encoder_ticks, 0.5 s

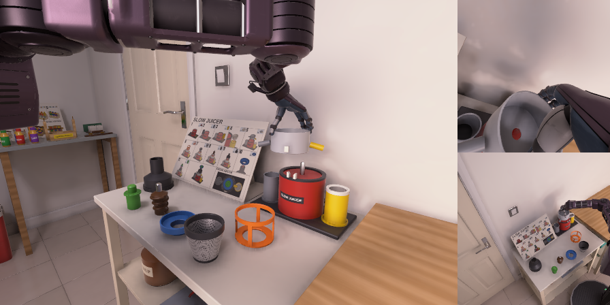R joints 86 69 -93 86 52 -73 79, 532 -463 253, 0 0 -100, 59 -80 0, 81, tips 13 -20 98, 18 99 99, 3 98 101, -10 95 99, -24 89 85. Torso joints 713. Base. Camera -184 -457 367, 94 24 -24, 24 -97 -2
3023,2832,995,3028,2644,1214,2942,81,13,-20,98,18,99,99,3,98,101,-10,95,99,-24,89,85,713,0,0,2048

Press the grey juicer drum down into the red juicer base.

3024,2765,958,2876,2652,1161,3073,81,11,-14,100,17,87,103,3,91,103,-9,89,101,-24,89,85,713,0,0,2048
